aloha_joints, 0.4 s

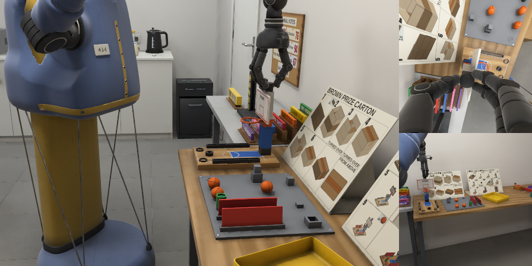R joints 131 4 -128 91 -55 39 -50, 791 80 273, 2 -1 -100, -70 -71 -1, 24, tips 0 -23 176, 15 23 178, -15 25 178. Torso joints 606. Base. Camera 1294 -1224 534, -49 82 -31, 86 52 2
[2.286, 0.073, -2.229, 1.594, -0.968, 0.677, -0.872, 0.16, 0.000, -0.023, 0.176, 0.015, 0.023, 0.178, -0.015, 0.025, 0.178, 0.606, 0.000, 0.000, 0.000]

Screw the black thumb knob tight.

[2.209, 0.114, -2.109, 1.569, -1.136, 0.613, -0.107, 0.06, 0.000, -0.021, 0.176, 0.015, 0.021, 0.177, -0.015, 0.022, 0.177, 0.606, 0.000, 0.000, 0.000]
